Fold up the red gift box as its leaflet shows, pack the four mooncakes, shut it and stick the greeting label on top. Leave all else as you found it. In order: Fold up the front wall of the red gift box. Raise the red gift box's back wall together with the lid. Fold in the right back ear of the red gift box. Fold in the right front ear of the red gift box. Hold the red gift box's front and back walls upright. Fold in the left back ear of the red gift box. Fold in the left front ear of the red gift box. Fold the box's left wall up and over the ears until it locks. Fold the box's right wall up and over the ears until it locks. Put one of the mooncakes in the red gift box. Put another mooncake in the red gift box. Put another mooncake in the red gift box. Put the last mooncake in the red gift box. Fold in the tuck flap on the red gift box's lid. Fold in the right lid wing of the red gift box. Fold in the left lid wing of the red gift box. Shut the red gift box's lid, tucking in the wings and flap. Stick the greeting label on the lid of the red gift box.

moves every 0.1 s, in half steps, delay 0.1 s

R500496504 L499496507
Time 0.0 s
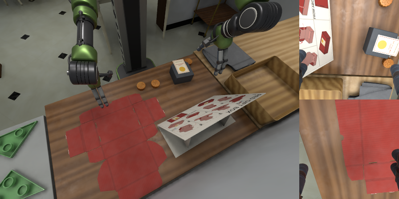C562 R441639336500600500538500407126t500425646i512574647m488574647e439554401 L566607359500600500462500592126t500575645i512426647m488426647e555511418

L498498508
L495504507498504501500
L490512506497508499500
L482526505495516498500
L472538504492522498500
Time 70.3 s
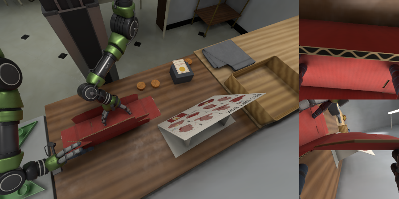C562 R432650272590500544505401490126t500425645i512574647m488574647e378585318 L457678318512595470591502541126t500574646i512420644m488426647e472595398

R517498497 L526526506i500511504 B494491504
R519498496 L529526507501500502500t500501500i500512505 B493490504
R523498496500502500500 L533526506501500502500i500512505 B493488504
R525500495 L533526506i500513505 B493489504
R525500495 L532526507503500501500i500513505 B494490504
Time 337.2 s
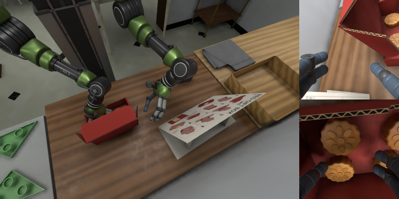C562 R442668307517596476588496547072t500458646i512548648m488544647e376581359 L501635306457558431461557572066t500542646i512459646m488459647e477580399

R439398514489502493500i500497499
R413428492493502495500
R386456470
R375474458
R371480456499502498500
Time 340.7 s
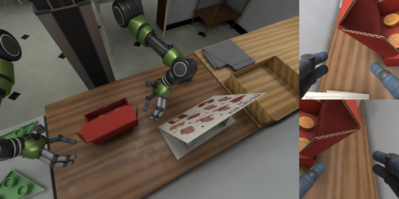C562 R427634269581558496537443427073t500455645i512544647m488545647e371579342 L501634307457558431461557572066t500542646i512459646m488459647e477580399

hold
hold
hold
R498498505 L498498504
R497496506 L498498505
L498498505
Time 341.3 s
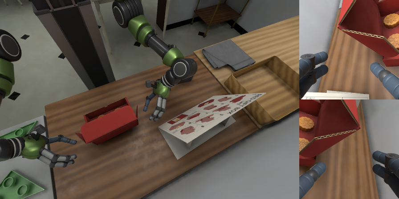C562 R427634269581558496537443427073t500455645i512544647m488545647e371579342 L501634307457558431461557572066t500542646i512459646m488459647e477580399

L498498505
hold
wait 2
R499498503 L499498503
R499490503e501490497 L499490503e501490497
R499480503e501480497 L499480503e502480496
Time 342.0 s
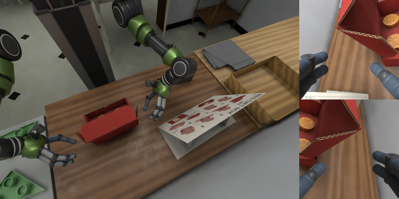C562 R426634269581558496537443427073t500455645i512544647m488545647e371579343 L500634307457558431461557572066t500542646i512459646m488459647e477580400

R499474503e500474496 L500474500e502474496
hold
hold
L499496503
hold
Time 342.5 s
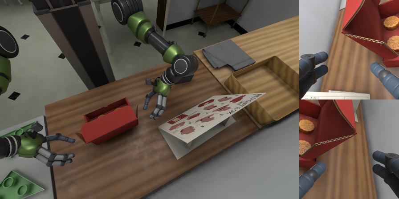C562 R426631269581558496537443427073t500455645i512544647m488545647e371576343 L500631307457558431461557572066t500542646i512459646m488459647e477577399

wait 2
R510508517t500503500i500497500m500496500 L479506503
R520516532499500498500m500497500 L461514504501500502500
R526520543510504497500i500497500m500497500 L450520505504496511500
R524520539519510494500t500505500i500497500m500497500 L455518505507492521500
R522518531532508491500t500501500i500499500m500499500 L463516500510494529500
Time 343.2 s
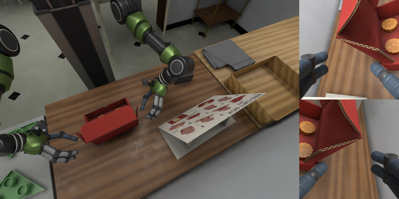C562 R429632273582558496537443426068t500457645i512542647m488542647e371577345 L496633308457558431460556572066t500542646i512459646m488459647e475577401

R521516520536500486500 L472516495509502536500
R522514511534488483500t500498500 L481514490505514536500
R519512505530476481500 L484512488502524536500
R518510504525468479500t500498500 L488508486497530531500
R515508503522464478500 L487508489494534531500
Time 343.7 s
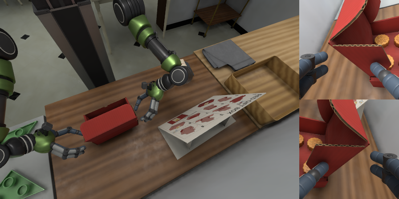C562 R433636277586550509534457416065t500459645i512541647m488541647e373575338 L490636307443550435451543576066t500542646i512459646m488459647e480576395

R516506505519464477500 L488506491493534529500
R515506506518466478500 L488506491492534527500
R512502505513474483500 L490502494495526519500
R506498506508484491500 L494500497497516511500t500499499
hold
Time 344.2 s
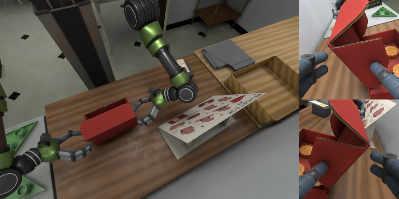C562 R436637277587534535547462420066t500457645i512541647m488541647e379564314 L488637304421535449462538584066t500542646i512459646m488459647e493568378

R499496507
hold
L498496504500500500500
Lt500501501
R498498508493494495500t500501501 L494498506492506498500
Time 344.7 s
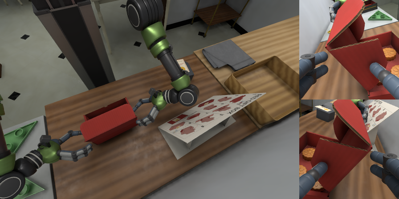C562 R437637278587532538549463421067t500457645i512541647m488541647e380561311 L487637304419533451464537585065t500541645i512459646m488459647e495566375

R496498518482488489500 L489498513480512493500
R493500529472484484500 L481500523470516487500
R488502536463484480500 L478502531462516482500
R486502540460488479500 L477504536460512479500
R482504542458492478500t500500499 L478504538458510478500
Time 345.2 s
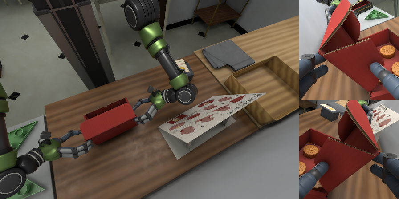C562 R436637281586531541551451430066t500458646i512541647m488541647e379566318 L485637307417531453472549582066t500542646i512459646m488459647e491569379

R482506542458494478500 L476506539458508478500
R481508540456494479500 L478506538458506478500i500501500
R483508539456494479500 L478508538458506478500
R483508539456494479500 L478510538457506476500
R483510539458494478500 L479512535458506478500
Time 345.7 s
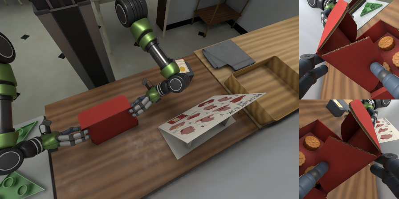C562 R433639288588530537546426451066t500458645i512541647m488541647e374574336 L481639314419530449486574566067t500542646i512458646m488459647e480575394

R482514538458492475500 L479514535456508479500
R483516535460490474500 L482516533455510482500i500502501
R484520532460490474500 L483518530456510483500
R488516523468492479500i500499500 L488516523465508487500
L491510517479504491500t500499500i500502500
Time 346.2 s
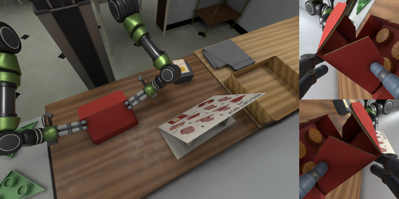C562 R430641295590525534534409476067t500458645i512542647m488541647e370577350 L478641320420525446500591542067t500543646i512458647m488459647e472578405

hold
hold
R499500503t500501501
L498500501i500502499
hold
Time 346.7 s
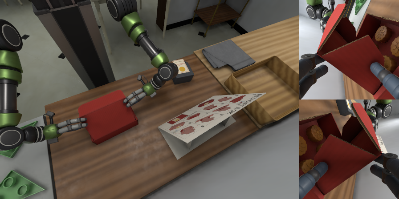C562 R429643297591524534530406485067t500458645i512542647m488541647e369578353 L477643322420523445504594533067t500543646i512459647m488459647e470578407

R494504510491498496500i500498500 L494506510490502494500i500502499
R490512519478494489500t500501500 L490514519479504487500
R484520525467492486500 L488520527469506481500
R481522527460494486500 L490522531465506474500t500499499
R481520520456496491500i500498499 L493520529466504469500
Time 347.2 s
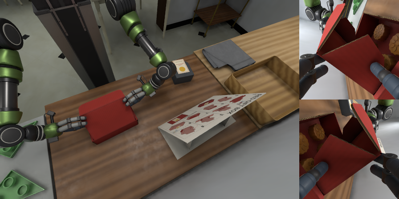C562 R428644298591523534527404493066t500458646i512541647m488541647e369578356 L476645323420523445510596526066t500542646i512459646m488459647e468578410

R484516516454498496500t500501499 L497516523470502464500i500503500
R487514510452498500500 L501514518474502462500t500499500
R488514507453498502500i500498500 L501514513476502461500
R488516507454496503500 L501514513477504460500t500500501
R491516508453494506500t500499500 L500516512476506458500
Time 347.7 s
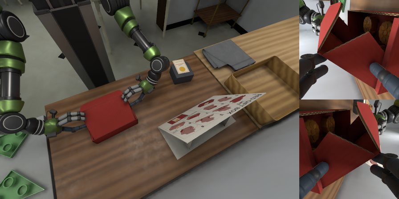C562 R425648301591529528523406524065t500459645i512541646m488541647e367578367 L475648328424529442532594506065t500541645i512459646m488459647e461578418

R491518508453492506500 L500518512476508458500
R492518509453490506500i500497500 L498520513476508458500
R491520512454490503500 L497520515476508461500
R490522510453492502500 L497522515476508461500
R492518509463494500500 L498518513481506470500
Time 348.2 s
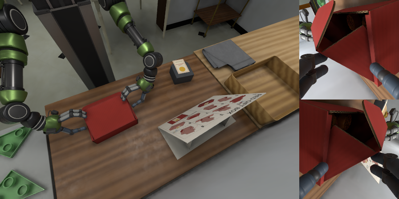C562 R423652302589541523524418553066t500458645i512541646m488541647e365577375 L476652330431540440557582489065t500542646i512459646m488459647e456577425

R494512506 L498512508486504480500
hold
Li500502501
R499494498510502501500 L502494499507498508500
R502484495524506502500 L504484495515494519500
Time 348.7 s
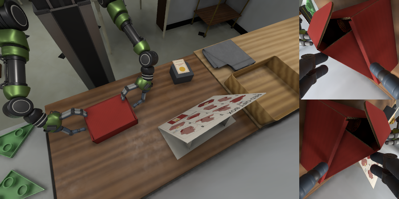C562 R422654303588544518522428566066t500458645i512540646m488541647e365577379 L475655331435544438567572481065t500542646i512460647m488459647e453576429

R503474489536508503500 L508474491523492528500
R506470485543510503500i500501500 L509470488529490534500
R505468484546510504500 L511468487530490536500
R504468482549510505500 L514468485531490535500i500500499
R504468479549508505500 L514468485531492535500
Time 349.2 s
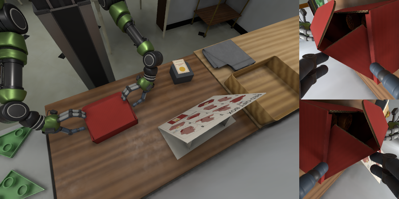C562 R423650301588541523526416547065t500458645i512540646m488541647e366578375 L477650329431541440554584495065t500542646i512460647m488459647e456577425

R503468477549508505500 L519468485531492538500
R494468469547506501500 L529468486527494540500i500499500
R483464457546504497500 L545466490524496542500
R466462441544502489500 L565462493517498543500i500499500
R453458430544502484500 L583458497514498545500
